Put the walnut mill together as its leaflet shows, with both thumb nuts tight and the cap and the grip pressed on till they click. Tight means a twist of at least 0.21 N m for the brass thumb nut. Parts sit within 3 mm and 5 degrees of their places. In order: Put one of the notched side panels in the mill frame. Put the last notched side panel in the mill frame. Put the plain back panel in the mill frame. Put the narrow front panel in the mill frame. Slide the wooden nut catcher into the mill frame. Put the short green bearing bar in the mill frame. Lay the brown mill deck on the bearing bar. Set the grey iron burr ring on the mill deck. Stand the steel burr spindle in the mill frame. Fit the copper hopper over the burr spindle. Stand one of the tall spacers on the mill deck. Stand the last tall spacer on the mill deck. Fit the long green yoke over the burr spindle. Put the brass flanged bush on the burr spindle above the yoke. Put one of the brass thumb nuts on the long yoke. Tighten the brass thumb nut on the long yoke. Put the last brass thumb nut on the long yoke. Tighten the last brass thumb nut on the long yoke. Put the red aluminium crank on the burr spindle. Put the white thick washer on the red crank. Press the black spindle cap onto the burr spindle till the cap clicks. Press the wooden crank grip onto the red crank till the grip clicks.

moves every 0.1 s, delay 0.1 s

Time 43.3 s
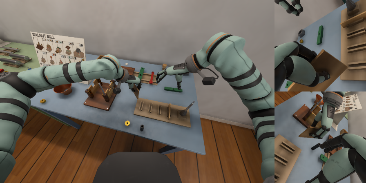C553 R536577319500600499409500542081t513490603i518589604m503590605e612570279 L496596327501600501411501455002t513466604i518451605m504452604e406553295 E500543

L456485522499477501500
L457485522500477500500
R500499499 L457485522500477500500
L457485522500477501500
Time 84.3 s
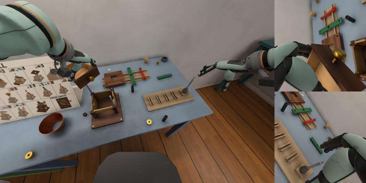C553 R577567314500600500450500586081t513490603i518589604m503590605e634554245 L447562321462592503449482416081t510517601i518414603m504415604e383526272 E500543

B499520546
B499525557
B498528564
B498530569
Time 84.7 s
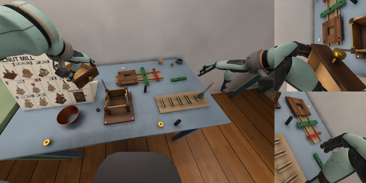C553 R576567313500600500450500586081t513490603i518589604m503590605e631553248 L446562321462592503449482416081t510517601i518414603m504415604e378526268 E500543

B498530571
B498529569
B498528564
B499525556
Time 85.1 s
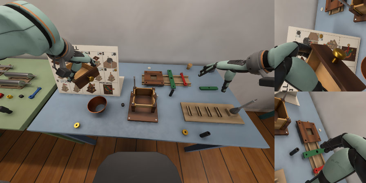C553 R577567313500600500450500586081t513490603i518589604m503590605e635554245 L447562320462593503449482416081t510517601i518414603m504415604e383526271 E500543

B499520546
B499514533
B500508518
hold
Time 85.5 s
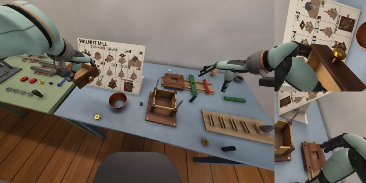C553 R577566313501600500450500586081t513490603i518589604m503590605e636554245 L447563321463593503449483416081t510517601i518414603m504415604e384526272 E500543

hold
hold
hold
hold
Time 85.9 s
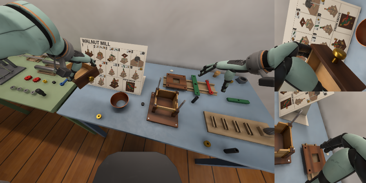C553 R577567314500600500450500586081t513490603i518589604m503590605e634554245 L447562321462592503449482416081t510517601i518414603m504415604e382526272 E500543

hold
hold
hold
L515504491500506500500
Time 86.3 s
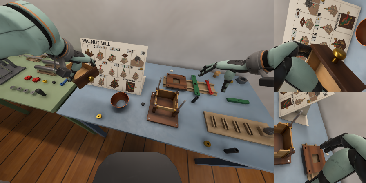C553 R577567314500600500450500586081t513490603i518589604m503590605e635554245 L447562321462593503449482416081t510517601i518414603m504415604e383526272 E500543

L530509482500513500500
L538512477500516500500
L542514475500518500500
L543514474500519500500
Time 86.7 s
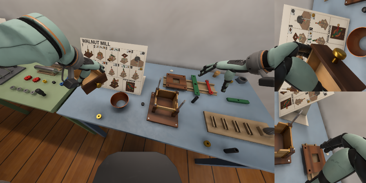C553 R577567314500600500450500586081t513490603i518589604m503590605e634554245 L458566315463592509437482425081t510517601i518414603m504415604e387527277 E500543

L544515474500519499500
L544515474500519499500
L543515474499519499500
L543515474499519499500
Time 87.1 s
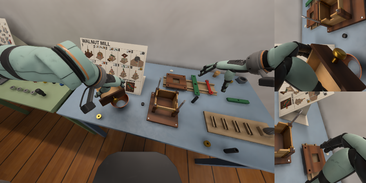C553 R577567314500600500450500586081t513490603i518589604m503590605e634554245 L477573304467592520418482446081t510517601i518414603m504415604e399531290 E500543

L543515474500519499500e541520524
L543514474500519500500e543523522
L543515475500519500500
L543515475500519499500
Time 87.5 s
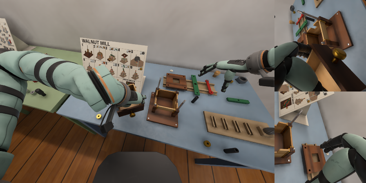C553 R577567313500600500450500586081t513490603i518589604m503590605e634553245 L494580295473592527407482468081t510517601i518414603m504415604e417538300 E500543

L543515474499519499500
L542516475500519499500
L541519476500518499500
L537525478500516499500e535536497
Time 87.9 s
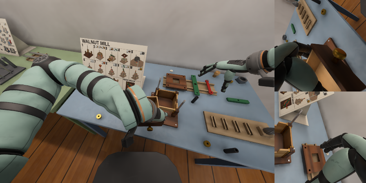C553 R577567314500600500450500586081t513490603i518589604m503590605e634554245 L516588283483592534402482500081t510517601i518414603m504415604e437547305 E500543

L531532481500514499500
L522539486500511499500
L514542490500507499500
L507536494500504499500
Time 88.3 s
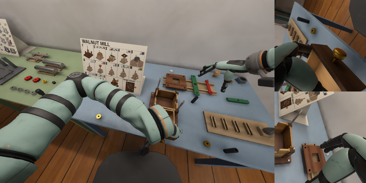C553 R577567314500600500450500586081t513490603i518589604m503590605e634554245 L529600276490593537404482519081t510517601i518414603m504415604e450563303 E500543

L502526498
L499514499
hold
hold
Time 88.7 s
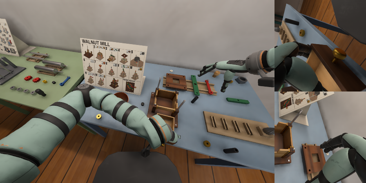C553 R577567314500600500450500586081t513490603i518589604m503590605e634554245 L533614274492593537405482524081t510517601i518414603m504415604e450573299 E500543

hold
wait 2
L498498500
hold
hold
